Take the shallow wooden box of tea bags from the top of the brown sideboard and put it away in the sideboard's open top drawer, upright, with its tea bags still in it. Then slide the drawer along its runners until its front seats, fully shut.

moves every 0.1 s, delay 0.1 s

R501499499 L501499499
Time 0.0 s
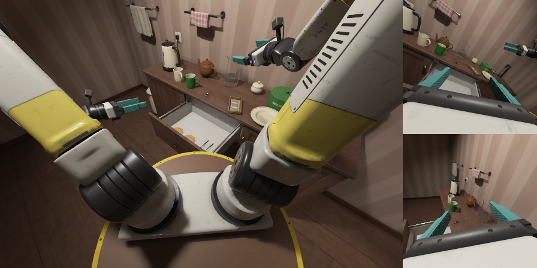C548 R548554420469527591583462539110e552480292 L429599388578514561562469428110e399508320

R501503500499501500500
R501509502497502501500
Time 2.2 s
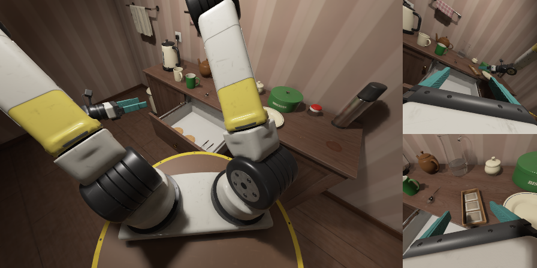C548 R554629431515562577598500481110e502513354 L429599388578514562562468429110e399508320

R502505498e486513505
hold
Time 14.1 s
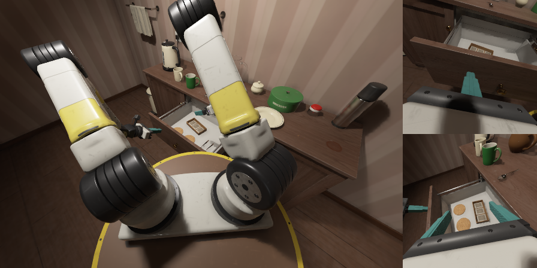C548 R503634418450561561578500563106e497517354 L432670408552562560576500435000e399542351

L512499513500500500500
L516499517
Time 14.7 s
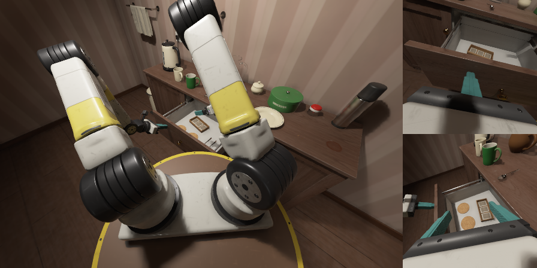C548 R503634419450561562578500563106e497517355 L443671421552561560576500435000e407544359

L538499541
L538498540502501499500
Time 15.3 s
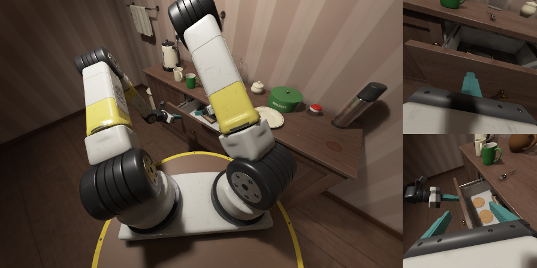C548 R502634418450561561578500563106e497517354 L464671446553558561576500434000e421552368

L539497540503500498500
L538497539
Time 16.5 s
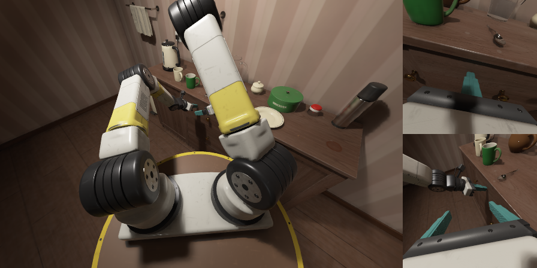C548 R503634418450561561578500563106e497517354 L491671477554555563576500435000e439568377

L509497506
hold
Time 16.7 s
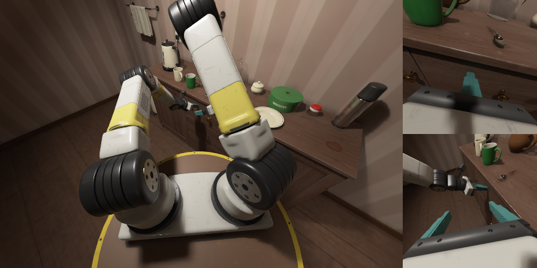C548 R503634418450561561578500563106e497517354 L491671477554556563576500435000e439568377

hold
R501500499 L505495501
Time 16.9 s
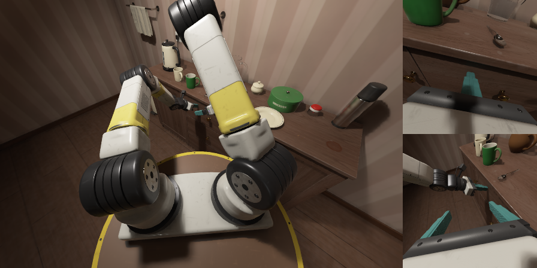C548 R503634418450561561578500563106e497517355 L491671477554556563576500435000e439568377

L499493494501500499540
L489487482501500499540
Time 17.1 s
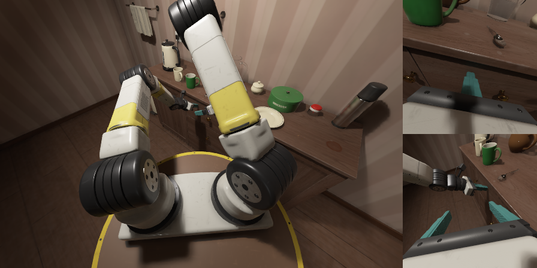C548 R503635418450561561578500563106e497517354 L491670476555555563576500434000e438566376

L477483472501500500540
R500499499 L474477469501500500540
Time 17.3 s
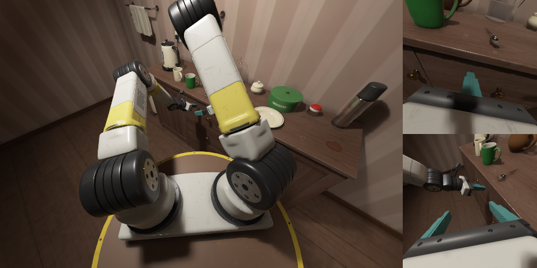C548 R502633420450561561577500563106e497516356 L485665472554555564576500435012e433558376

L476476471500501500540e483468488
L483481478500501499540
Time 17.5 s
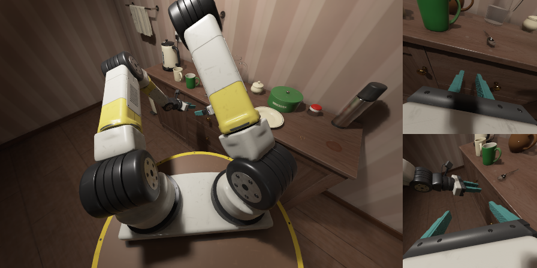C548 R503635418450561561578500563106e497517354 L480661464554555564576501435052e429552371

R500499499 L490488486500501499540
L495494493500500500537
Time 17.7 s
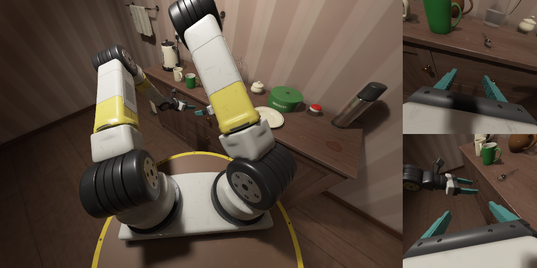C548 R503634418450561561578500563106e497517354 L478659461555554564576500434092e427549369

L499497497
hold
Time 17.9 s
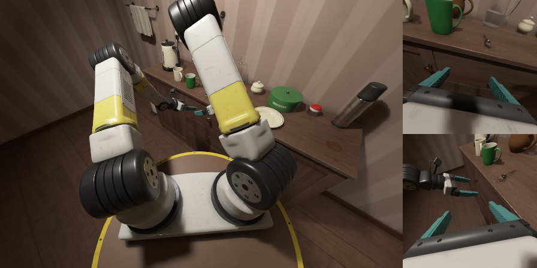C548 R502634418450561561578500563106e497517354 L477658461555554564576500435110e427548369

hold
hold
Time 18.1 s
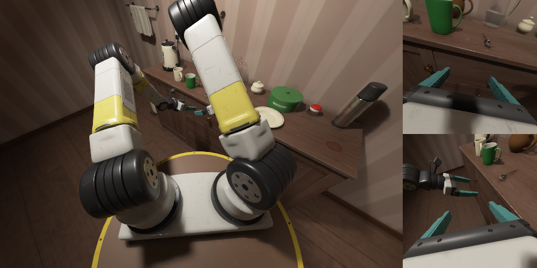C548 R502634418450561561578500563106e497517354 L477658461555554564576500435110e427548369

hold
hold
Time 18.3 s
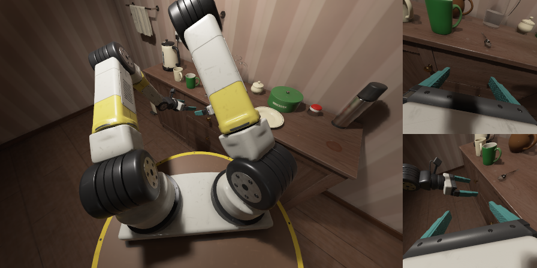C548 R503634418450561561578500563106e497517354 L477658461555554564576500435110e427548369

hold
hold
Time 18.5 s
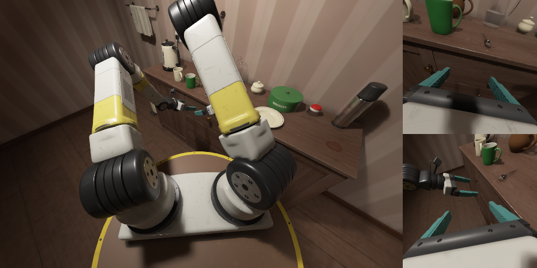C548 R503634418450561561578500563106e497517354 L477658461555554564576500435110e427548369

hold
hold
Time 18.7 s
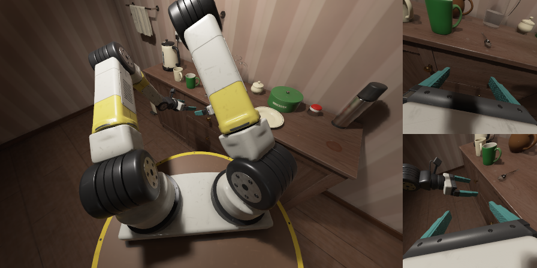C548 R503634418450561561578500563106e497517354 L477658461555554564576500435110e427548369

done
